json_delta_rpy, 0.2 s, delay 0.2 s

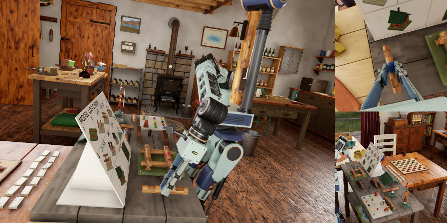R 385 628 54, 37 0 -93, -1 -100 0, 22. Base. Camera 522 1283 457, -16 -96 -23, -98 13 14

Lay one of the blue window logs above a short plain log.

{"arm": {"position": {"x": 13.8, "y": -41.1, "z": 21.0}, "rotation": {"roll": -0.2, "pitch": 0.0, "yaw": 0.1}, "grip": 0.00}}
